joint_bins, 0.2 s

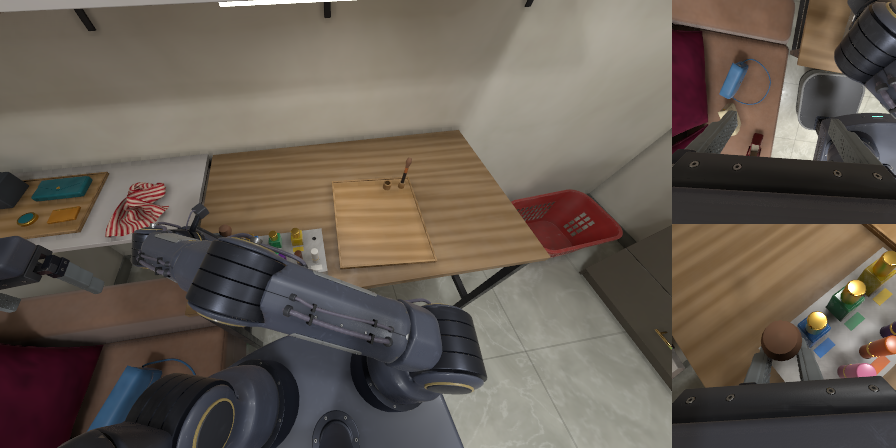R joints -69 81 -26 58 -24 69 108, 467 192 90, 46 -41 -79, -65 -76 1, 27. L joints -20 -18 -27 103 -28 91 -7, 271 385 322, 0 0 -100, 0 -100 0, 110. Torso joints 482. Camera 41 -14 704, 55 -14 -83, -24 -97 0

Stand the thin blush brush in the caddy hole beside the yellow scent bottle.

121 122 129 123 130 142 126 63 128 128 128 128 128 128 128 255 128
